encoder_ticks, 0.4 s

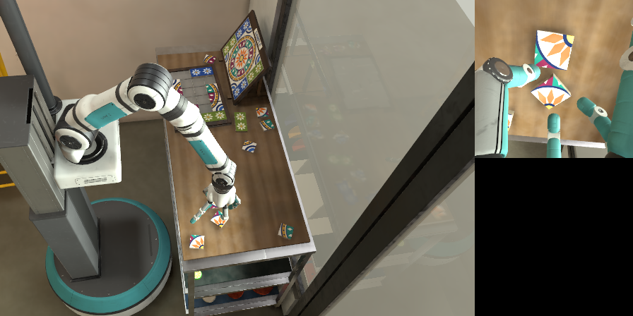R joints 21 38 115 1 28 24, 497 -164 70, -1 1 -100, 69 -72 -1, 64, tips 0 -40 147, 113 -37 129, 24 32 147, -24 33 147, -113 -37 129. Torso joints 745. Base. Camera 300 -886 1539, 17 52 -83, 98 -18 9
2287,2484,3352,2063,2362,2321,64,0,-40,147,113,-37,129,24,32,147,-24,33,147,-113,-37,129,745,0,0,2048

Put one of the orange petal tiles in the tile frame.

2324,2522,3322,2052,2349,2277,64,0,-40,147,114,-37,129,23,32,147,-23,32,147,-113,-37,129,745,0,0,2048
